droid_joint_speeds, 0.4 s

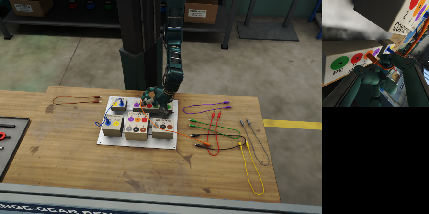R joints 54 -17 110 -13 -95 99, 72 -225 917, -71 -36 -60, -55 -25 80, 30, tips 0 29 105, 17 10 153, -18 10 152. Torso joints 833. Base. Camera 621 -827 1866, -38 51 -77, 80 60 0

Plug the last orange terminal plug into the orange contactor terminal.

[-0.07, 0.01, 0.06, 0.00, -0.08, 0.06, 0.80, 0.000, 0.000, 0.002, 0.000, 0.000, 0.000, 0.000, 0.000, 0.000, 0.000, 0.000, 0.000, 0.000]
